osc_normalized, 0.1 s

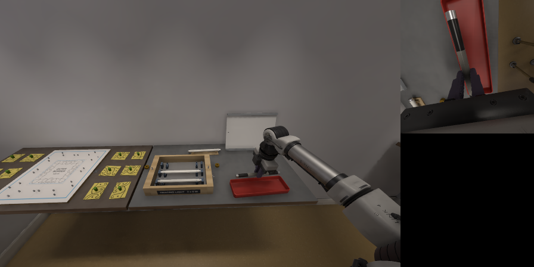R 686 -263 98, 9 2 -100, -99 -11 -9, 14. Base. Camera 259 1 589, 84 1 -54, 1 -100 0

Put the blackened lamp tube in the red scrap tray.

[-0.015, -0.022, -0.052, 0.000, 0.000, 0.000, 1.00, 0.000, 0.000, 0.000]
